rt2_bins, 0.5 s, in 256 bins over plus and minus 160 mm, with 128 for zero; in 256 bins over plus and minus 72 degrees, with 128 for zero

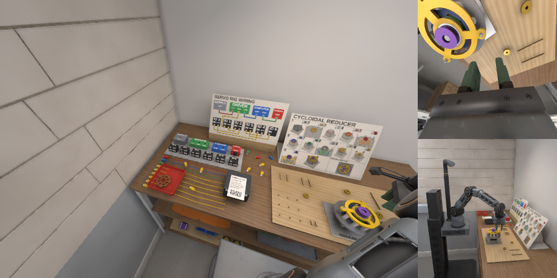R 450 -371 167, 0 0 -100, 93 -36 0, 33. Base. Head 18 42. Camera 20 192 697, 71 23 -67, 31 -95 0

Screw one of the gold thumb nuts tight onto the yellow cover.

0 155 76 62 128 128 128 166 128 128 128 128 128
